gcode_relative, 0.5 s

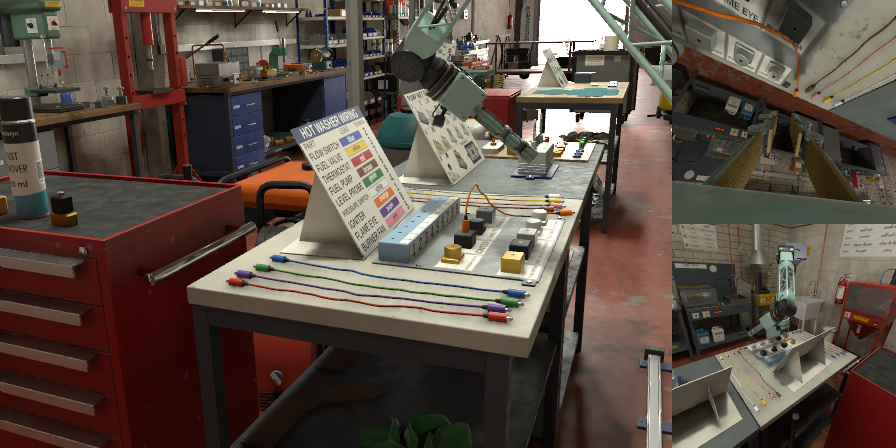R 471 -601 1028, -70 -29 -65, 39 -92 -2, 26. Base. Camera 231 980 1315, 40 -87 -28, -91 -41 -3

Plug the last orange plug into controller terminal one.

G91 G1 X-40.0 Y-38.3 Z-56.5 A-1.3 B1.8 C4.0 S25.9
